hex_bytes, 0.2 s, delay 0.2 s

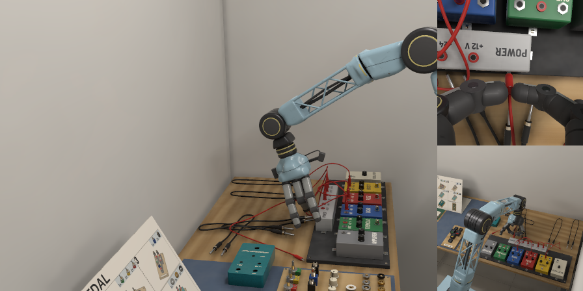R 242 648 1560, 33 93 -15, -26 -7 -96, 3, tips 0 -15 157, 30 94 176, 0 12 160, -30 95 176. Base. Camera 722, -1 27 96, 100 5 0

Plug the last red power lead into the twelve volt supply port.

7F07FF78F80D7AC7FFFFF800800800800800800800800800800800800800800800
